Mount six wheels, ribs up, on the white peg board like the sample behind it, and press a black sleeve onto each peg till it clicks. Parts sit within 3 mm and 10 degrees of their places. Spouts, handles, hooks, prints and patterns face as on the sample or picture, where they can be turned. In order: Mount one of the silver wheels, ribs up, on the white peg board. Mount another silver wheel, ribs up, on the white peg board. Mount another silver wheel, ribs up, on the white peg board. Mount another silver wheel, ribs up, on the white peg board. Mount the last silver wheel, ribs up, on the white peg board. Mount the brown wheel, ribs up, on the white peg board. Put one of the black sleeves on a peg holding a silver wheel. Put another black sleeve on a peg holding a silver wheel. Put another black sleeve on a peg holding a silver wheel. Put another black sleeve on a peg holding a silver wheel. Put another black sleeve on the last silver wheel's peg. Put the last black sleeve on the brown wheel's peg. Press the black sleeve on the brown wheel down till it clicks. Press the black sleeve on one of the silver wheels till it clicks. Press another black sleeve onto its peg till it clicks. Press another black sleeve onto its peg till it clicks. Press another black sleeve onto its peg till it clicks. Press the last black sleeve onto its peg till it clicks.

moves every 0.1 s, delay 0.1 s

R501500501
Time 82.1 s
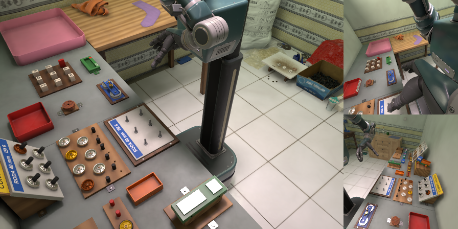C546 R487616432428570496494500600096t515488623i521606624m504606625r487607622l472604602e482547464

B499503500
B498512500
B496525500
B495538500
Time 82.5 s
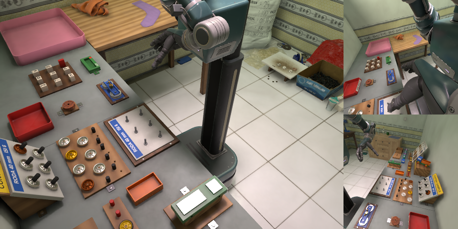C546 R488616431429570495494500600096t515488623i521606624m504606625r487607622l472604602e483547463

B493548500
B492555500
B491558500
B491559501
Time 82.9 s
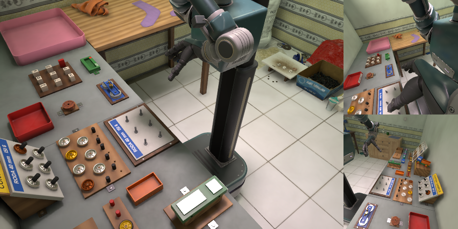C546 R502616415429570496494500600096t515488623i521606624m504606625r487607622l472604602e495548449

B491556501
B492551500
B493543500
B495533500
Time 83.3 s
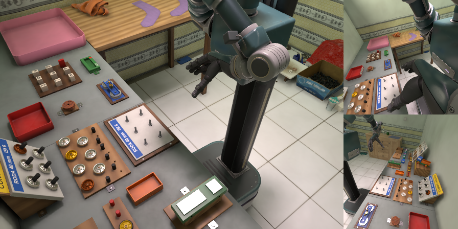C546 R517616397428570496494500600096t515488623i521606624m504606625r487607622l472604602e510547431

B497521500
B499509500
hold
hold
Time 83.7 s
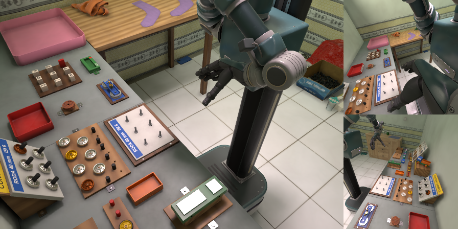C546 R522616392428570496494500600096t515488623i521606624m504606625r487607622l472604602e517547424

hold
hold
hold
hold
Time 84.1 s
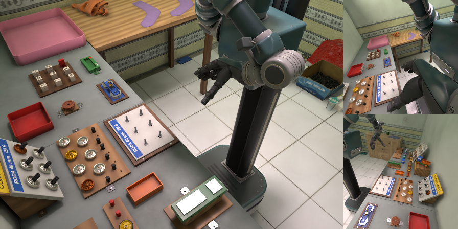C546 R522616392429570495493500600096t515488623i521606624m504606625r487607622l472604602e517547424

hold
hold
Rm500499500
Ri498500500m500485500r500492501l500499501
Ri496500500m500453485r500462496l502480507
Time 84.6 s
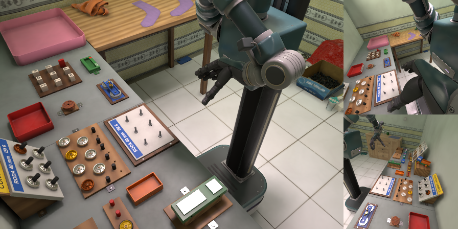C546 R522616392429570495493500600096t515488623i521606624m504606625r487607622l472604602e517547424

Ri495500500m501445465r502437471l505448498
Rm502459453r502447450l507438471
Ri498500500m502483465r502475452l505460452
Rl502487464
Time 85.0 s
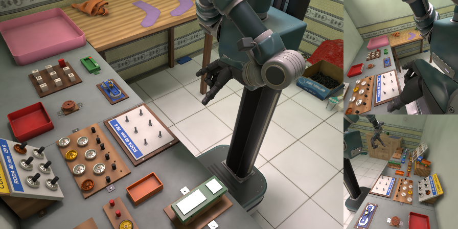C546 R522616392429570495493500600073t515488623i516604624m505548592r489544594l477551599e517547424

Rm501499495l500500483
hold
R497501501498502500500m500500499r501500498l500501497
R490502502496507499500e483506501
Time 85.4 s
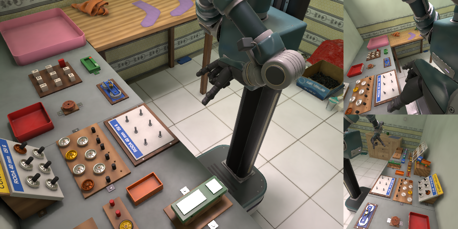C546 R522616392429570495493500600072t515488623i515605624m506544575r490540567l478538561e517547424

R483504502493511499500r500500499e470511503
R477505502491515499500e462515505
R476505503489516499500l501500500e460516508
R476505503489517498500e459518510
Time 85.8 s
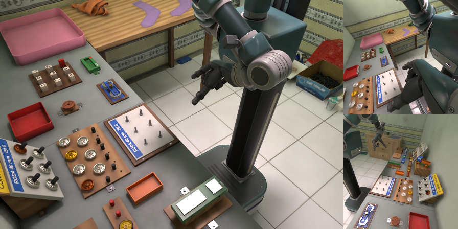C546 R516618392429570499507509599072t515488623i515606624m506544574r490540566l478539560e507551425

R476506503489516498500e461519512
R475506503490516499500e462520513
R475505503490516499500e465520515
R476505502490517499500e473512518
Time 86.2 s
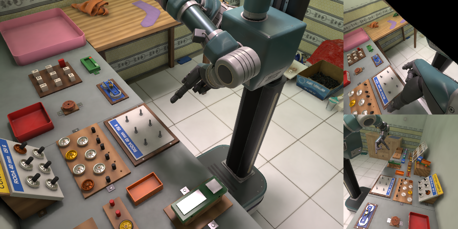C546 R505620393431573505530523592072t515488623i515606624m506544574r490540566l479539560e491559430

R476505502489517499500e486497521
R476505503489516499500e494487522
R476504503489516499500e492491522
R476505502489516498500e486500521
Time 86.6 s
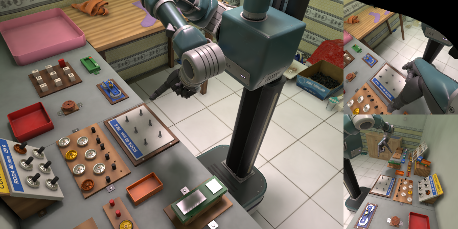C546 R495622395434575510552535578072t515488623i515606624m506544574r490540566l479539560e483559438

R475505502489516498500
R475506502490516498500
R476505503490517499500
R476505502490517499500
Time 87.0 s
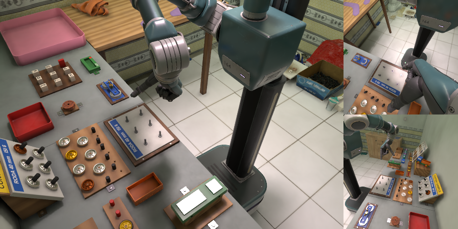C546 R484625395439578513569544558072t515488623i515606624m506544574r490540566l479539560e477560447

R476505502489516499500
R476505502489516499500
R476505503489516499500
R476505502489516499500
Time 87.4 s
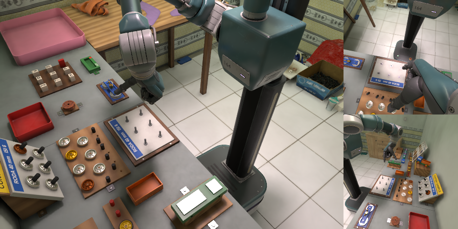C546 R474627396444582515581549533072t515488623i515606624m506544574r490540566l479539560e471562456

R476505502490516499500e486513521
R476505502490516498500e487513521
R476505502490516498500
R476505503489516499500
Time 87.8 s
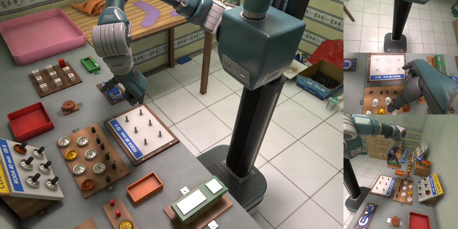C546 R463629397450585515586550506072t515488623i515606624m506544574r490540566l479539560e466566465

R477505503489517499500
R476505503489517499500
R476505502490516499500
R476505502490516499500
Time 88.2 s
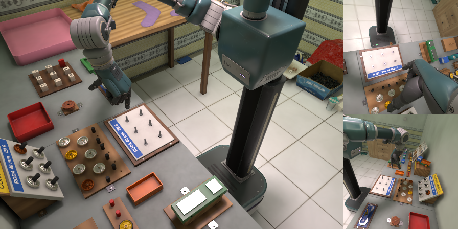C546 R453632398455588513586547478072t515488623i515606624m506544574r490540566l479539560e463570473

R476505502489516499500
R476505503489516499500
R476505503489516499500
R476505502490517499500
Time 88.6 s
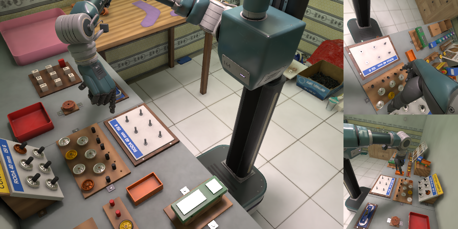C546 R443634399460591509579540453072t515488623i515606624m506544574r490540566l479539560e461574481

R476506502490517499500
R476506503490516499500
R476505503489516499500
R476505503489516499500
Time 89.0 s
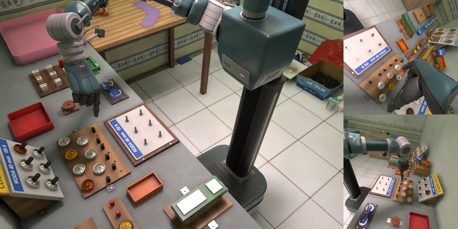C546 R432636400463593505565530430072t515488623i515606624m506544574r490540566l479539560e460579488

R477505503489517499500
R477505503490517499500
R477505503489516499500
R476506503489516499500
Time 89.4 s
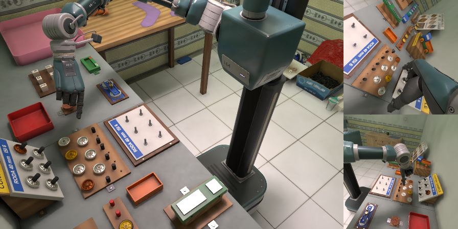C546 R422639401466594499547516413072t515488623i515606624m506544574r490540566l479539560e459583494

R478505503490515499500
R481504502492514499500
R488503501494510500500
R495501500
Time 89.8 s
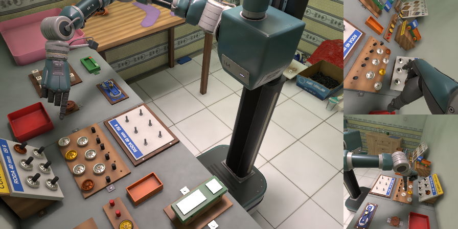C546 R412641402467594493528503404072t515488623i515606624m506544574r490540566l479539560e459586498

R500499500
hold
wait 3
R503499499
hold
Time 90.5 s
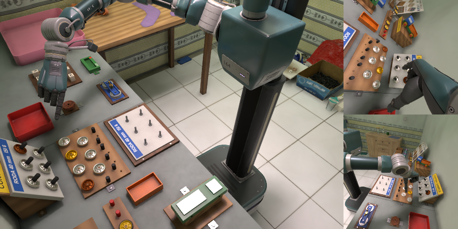C546 R410641402467594492524500403072t515488623i515606624m506544574r490540566l479539560e459587499

hold
R502499500
hold
R501501500t500503501i500498501
R499512498t500508502i500492502
R497526496499501501500t500511501i500488501
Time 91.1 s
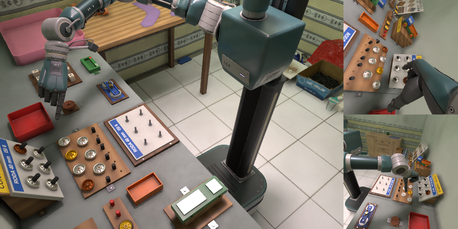C546 R411641402467594492524500403071t515488623i515605624m506544574r490540566l479539560e459587499

R494540494t500512500i500489500e495516492
R493547494498500502500t500510500i500493499e493522490
R492550494498500502500i500496500e493525489
R493549494498501502500t500513500i500487500m500500499r500500499l500500499
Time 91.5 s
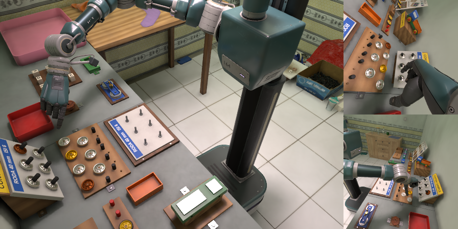C546 R408656400466593491523499403050t515502624i516590625m506544574r490540566l479539560e457593496

R495542495t500502500i500498500m499500500r501500500
R497531497499500502500t500506500i500494500m499500500r501500500
R500516498t500498500i500503500m500500501r500500501
R501505499499500501500l500500501
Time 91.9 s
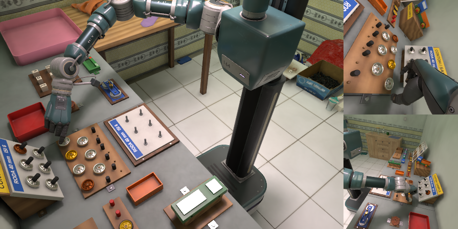C546 R405673398464593489522498403039t515509625i515584626m506544574r491540566l479539559e455602492

hold
hold
R501506500t500502500i500498500
R501513501500501500500t500504500i500496500
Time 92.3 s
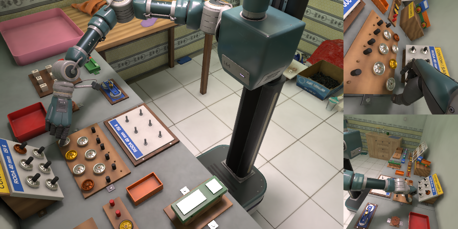C546 R405675398463592489522497403041t515509625i515585626m506544575r490540566l479539560e455603492

R502515500
R502512500t500503500i500496500
R502509500t500503500i500496500
R502506500t500503500i500495500
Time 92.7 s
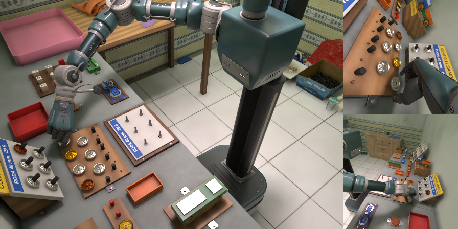C546 R405680398463592489522497402035t515512625i515581626m506544575r490540566l479539560e455606491

Rt500503500i500495500
R502501500t500504500i500494500
Rt500504500i500494500
Rt500505500i500494500
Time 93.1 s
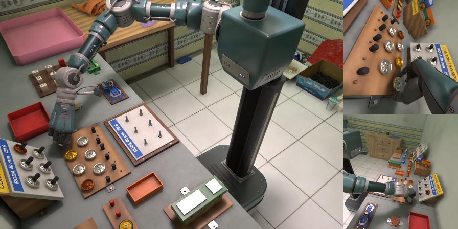C546 R405682398463592489522497402028t515516625i516575626m506544575r490540566l479539560e455607491

R501499500t500505500i500494500
Rt500505500i500494500
R501498500t500506499i500493498m500500499r500500499l500500499
R501496500t500512497i501487496m500500497r500500497l500500497
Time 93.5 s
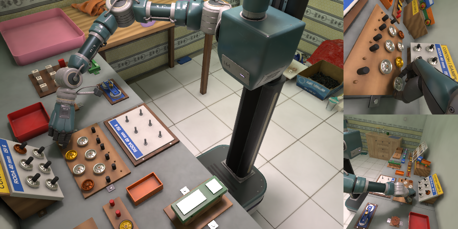C546 R405682398463592489522497402022t515520625i515570626m506544575r490540566l479539560e455607491

R501493500t501518495i502482494l501500497
R501488500t501517496m500500497r500500497
R503484501t501518496i502482495m500500497r500500497l501501498
R511481504500497500500m500500497r500500497l501500498
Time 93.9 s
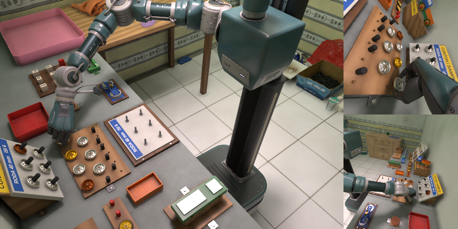C546 R404680398463592489522497402021t515521624i515569625m506544572r490540563l479539557e455605491

R520481509500495500500m500500497r500500497l500500498
R532482516500493500500m500500497r500500497l500500498
R541486522501492500500
R546491525500492500500m500500497r500501497l500501498
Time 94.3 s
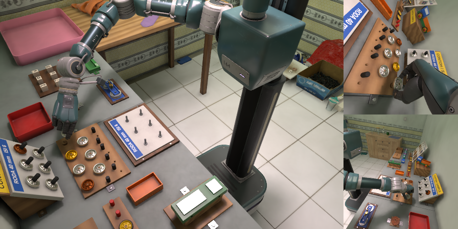C546 R411673402464592487527497404021t515521624i515568625m506544568r490540560l479540554e457601499

R547494525500493500500
R547496525500493500500m500500497l500501498
R548497524501492500500
R548499524501492499500m500501498r499501499l500501499
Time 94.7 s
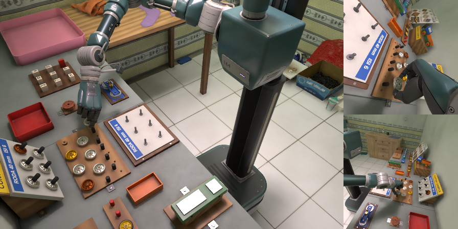C546 R430670412464592483537497407021t515521624i515568625m506544564r490541557l479541552e462598514

R547499524500492499500e519511535
R547501525500492500500
R547502526501492500500t500518496r500502499
R547504524501492500500
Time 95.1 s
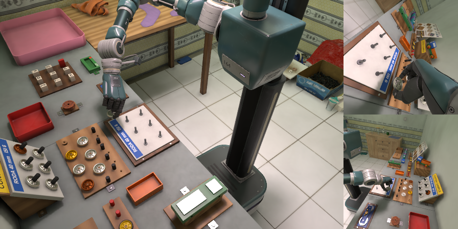C546 R449670422467592479548497412021t515521624i515568625m506545563r490542556l478542551e470601528

R545505523500493499500
R538507519500493499500
R528508515500494499500
R515506507501496500500
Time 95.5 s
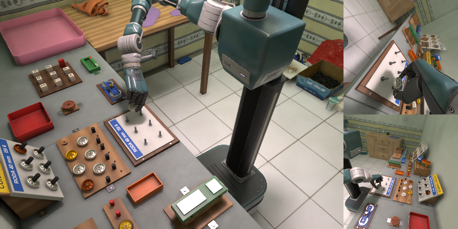C546 R466672432469592476556497417021t514521624i515569625m506545563r490543556l478542551e479606539

R506503502
hold
hold
hold
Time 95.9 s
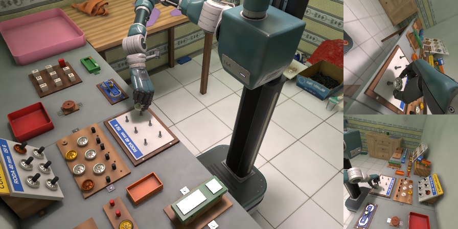C546 R470674434470592476559498419021t514521624i515569625m506545563r490543556l478542551e481607540

hold
R502503498
R503507498
R503508498
R502506499
